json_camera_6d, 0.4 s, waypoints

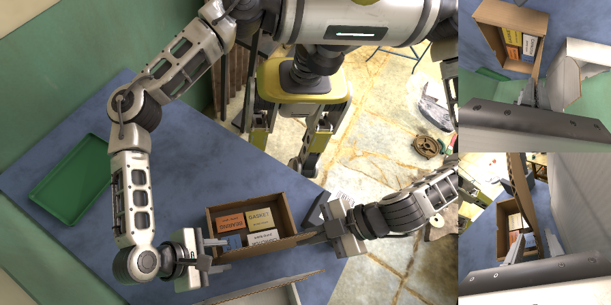R -15 229 599, 67 20 71, 18 88 -43, 40. L 166 196 610, -72 41 56, 18 89 -42, 4. Base. Camera 802, 3 -44 -90
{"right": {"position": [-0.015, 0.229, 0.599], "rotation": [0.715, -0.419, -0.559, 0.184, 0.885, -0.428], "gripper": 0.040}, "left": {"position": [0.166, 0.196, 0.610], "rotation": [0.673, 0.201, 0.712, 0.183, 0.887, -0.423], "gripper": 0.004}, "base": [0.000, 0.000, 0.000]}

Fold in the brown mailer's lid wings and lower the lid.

{"right": {"position": [-0.035, 0.232, 0.598], "rotation": [0.715, -0.418, -0.561, 0.182, 0.885, -0.428], "gripper": 0.040}, "left": {"position": [0.166, 0.196, 0.610], "rotation": [0.673, 0.201, 0.712, 0.185, 0.886, -0.425], "gripper": 0.000}, "base": [0.000, 0.000, 0.000]}
